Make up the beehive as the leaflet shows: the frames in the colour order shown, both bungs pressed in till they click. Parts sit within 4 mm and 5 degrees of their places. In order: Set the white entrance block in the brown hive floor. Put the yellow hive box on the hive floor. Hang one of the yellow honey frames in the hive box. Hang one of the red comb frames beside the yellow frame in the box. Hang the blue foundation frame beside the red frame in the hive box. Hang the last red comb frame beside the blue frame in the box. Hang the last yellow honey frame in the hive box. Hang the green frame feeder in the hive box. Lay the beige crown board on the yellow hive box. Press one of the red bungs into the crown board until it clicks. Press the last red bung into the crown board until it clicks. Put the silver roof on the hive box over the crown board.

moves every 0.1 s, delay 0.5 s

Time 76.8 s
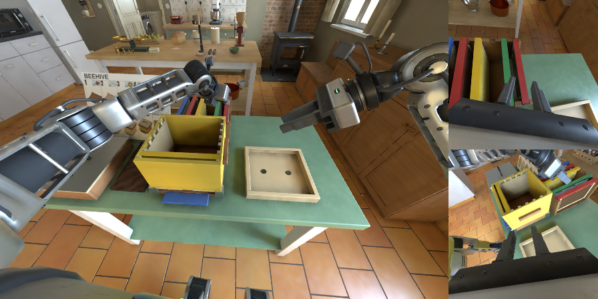C546 R535555325428564525533500595032e609562264 L498577394526570567594498465034e426548311 E509546

L498511502
hold
L500501500
hold
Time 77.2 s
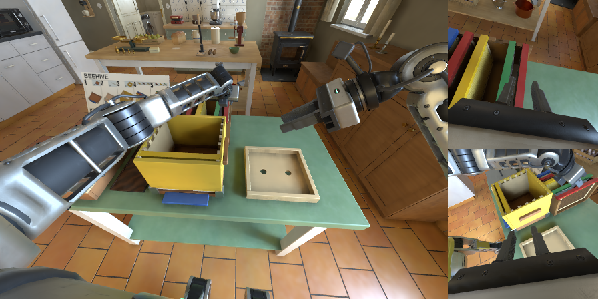C546 R535555325428564525533500595032e609562264 L502585406508571570599499490034e448547314 E509546

L500501500
L500506499499499500500
L501512499
L501516499
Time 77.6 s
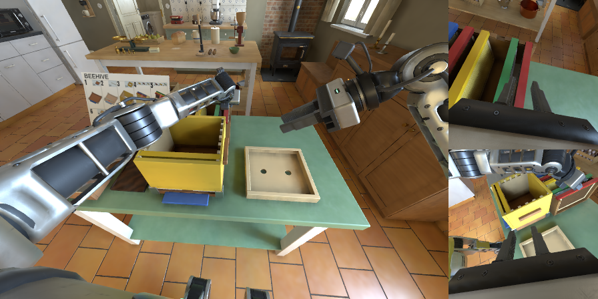C546 R535555325428564525533500595032e609562264 L502588407505571570600500493034e453548313 E509546

L500517500
L500511500
hold
hold
L499500500500500500466
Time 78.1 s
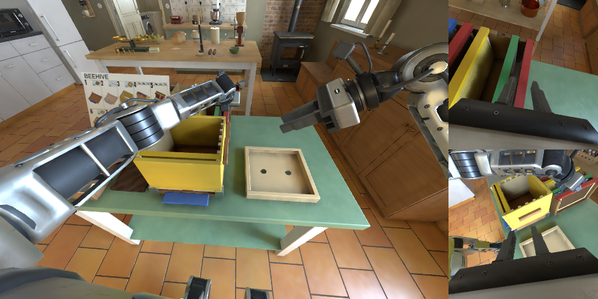C546 R535555325428564525533500595032e609562264 L502591407505572570600500494034e454549313 E509546

hold
hold
hold
L500498500
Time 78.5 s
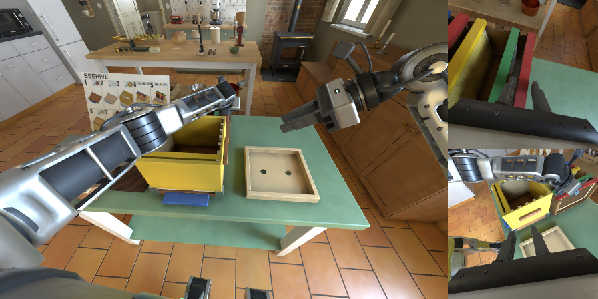C546 R535555325428564525533500595032e609562264 L502596407505572570600500494034e455550312 E509546

L500489500
L500476500
L501461500
L500453500
L500448500
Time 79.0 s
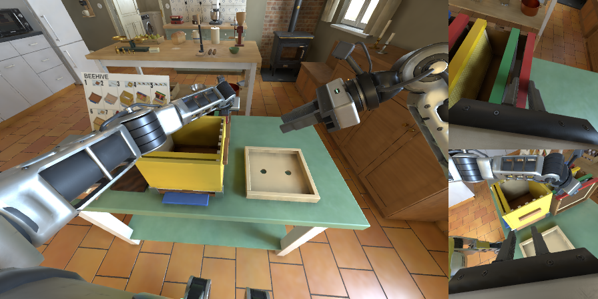C546 R535555325428564525533500595032e609562264 L502596407505571570600500494019e455550312 E509546

L500448500
L501450500501502500500
L500455499501505500500
L496462494500510500500
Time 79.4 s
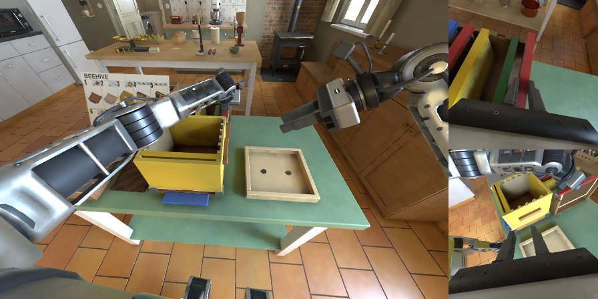C546 R535555325428564525532500595032e609562264 L502586407504572570600500494019e453546313 E509546

L493468487500515500500
L489475480501518500500
L486482475500518500500
L484487472500518500500
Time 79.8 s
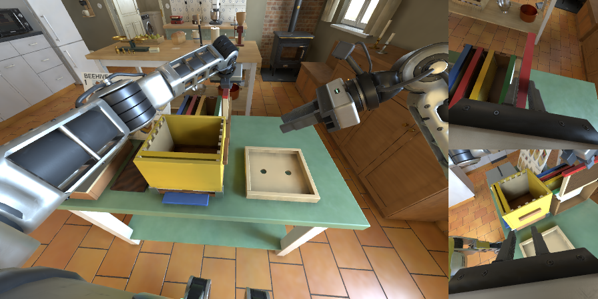C546 R535555325427564525532500595032e609562264 L502564407505571570600500492019e452536315 E509546

L484489471500518500500
L483492469500518500500
L483494468500519500500
L483495468500519500500
